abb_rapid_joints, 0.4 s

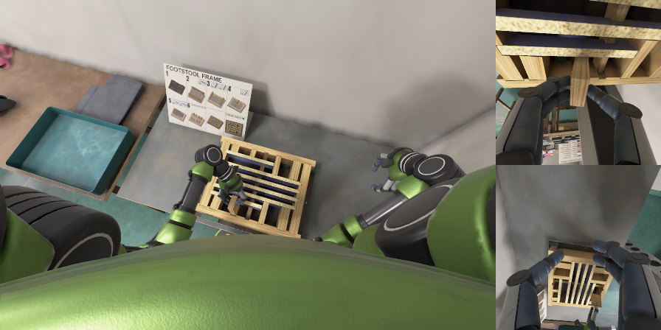R joints 53 -14 139 30 -97 141, 301 -422 1113, 0 0 -100, -100 4 0, 42, tips 0 -31 145, 12 29 147, -12 29 147. L joints -17 -11 100 51 -106 104, 261 59 927, -41 -2 -91, -28 -95 15, 18, tips 0 19 144, 12 -16 146, -12 -16 146. Torso joints 799. Base. Head 0 69. Camera 88 -1 1778, 36 0 -93, 0 -100 0
T_ROB_R: MoveAbsJ [53.0,-13.6,139.4,30.1,-96.8,140.6], vmax, fine, tool0;
T_ROB_R: g_MoveTo 42.3;
T_ROB_R: Set_thumb [0.0,-30.5,145.3];
T_ROB_R: Set_index [11.5,28.8,146.7];
T_ROB_R: Set_middle [-11.5,28.9,146.7];
T_ROB_L: MoveAbsJ [-17.1,-11.3,100.1,50.6,-105.9,104.4], vmax, fine, tool0;
T_ROB_L: g_MoveTo 17.8;
T_ROB_L: Set_thumb [0.0,18.6,144.1];
T_ROB_L: Set_index [11.5,-16.4,146.3];
T_ROB_L: Set_middle [-11.5,-16.4,146.4];
Set_torso [798.7];
Set_base [0.0,0.0,0.0];
Set_head [-0.1,68.8];

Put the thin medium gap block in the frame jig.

T_ROB_R: MoveAbsJ [52.9,-13.5,139.3,30.1,-96.8,140.7], vmax, fine, tool0;
T_ROB_R: g_MoveTo 42.8;
T_ROB_R: Set_thumb [0.0,-31.0,145.9];
T_ROB_R: Set_index [11.5,29.0,146.7];
T_ROB_R: Set_middle [-11.5,28.8,146.7];
T_ROB_L: MoveAbsJ [-16.6,-16.4,105.3,49.3,-102.0,98.9], vmax, fine, tool0;
T_ROB_L: g_MoveTo 3.4;
T_ROB_L: Set_thumb [0.0,-3.0,134.6];
T_ROB_L: Set_index [11.5,2.6,138.3];
T_ROB_L: Set_middle [-11.5,2.4,138.7];
Set_base [0.2,0.0,0.0];
